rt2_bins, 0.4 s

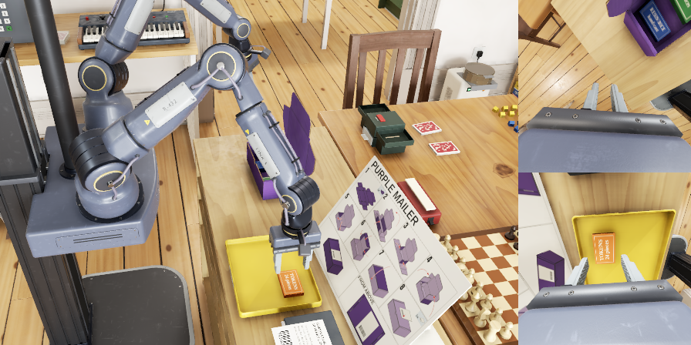R 472 -356 832, 0 0 -100, -100 -1 0, 61. L 495 307 943, 17 1 -98, -67 -73 -13, 22. Base. Camera 190 -1141 1764, 19 76 -62, 98 -21 3

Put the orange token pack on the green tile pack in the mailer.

0 128 126 128 128 128 124 115 128 128 128 128 128 128 204 128 128 128
